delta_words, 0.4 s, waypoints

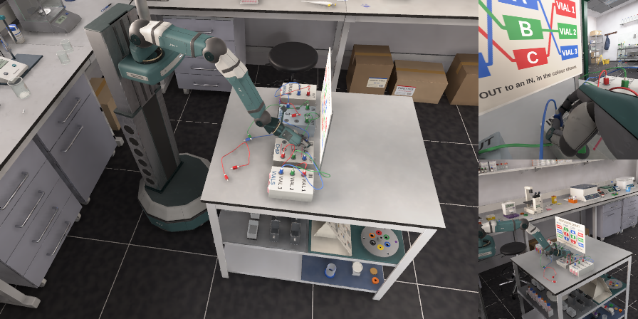R 259 1123 1047, 74 63 23, 37 -10 -93, 0, tips 20 35 105, 19 56 108, 6 45 63. Base. Camera 1173, -4 76 65, 100 5 0

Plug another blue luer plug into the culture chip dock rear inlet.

R right 1 down 4 away 5 ccw 1 open 1t500515492i503485490m500500500 B500500500
